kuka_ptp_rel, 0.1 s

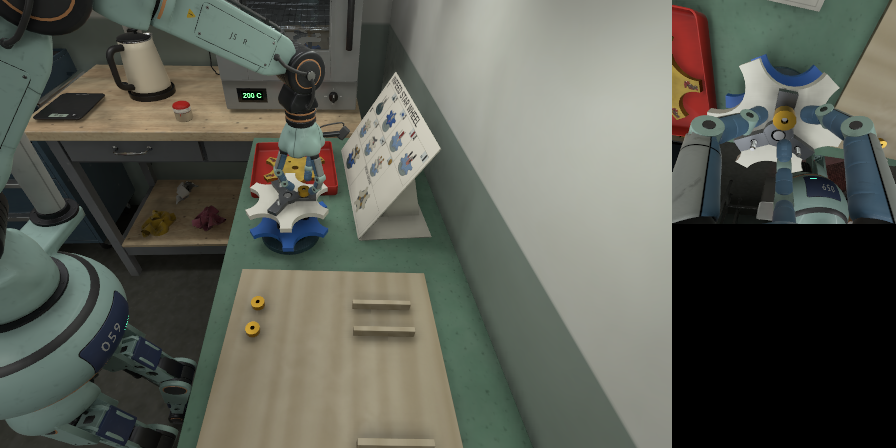R joints -30 30 87 -3 59 137, 477 270 161, 0 -1 -100, -26 -97 1, 40, tips 0 -27 146, 24 14 147, -24 14 147. Torso joints 315. Base. Camera 539 -347 631, 2 72 -70, 100 0 3

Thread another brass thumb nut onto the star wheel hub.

PTP_REL {A1 0.48, A2 -0.97, A3 0.11, A4 0.55, A5 0.91, A6 -13.17}
GRIP(41.5)
SET_thumb({thumb_x 0.0, thumb_y -1.2, thumb_z -0.2})
SET_index({index_x 0.9, index_y -0.1, index_z 0.1})
SET_middle({middle_x -1.2, middle_y 0.0, middle_z -0.1})
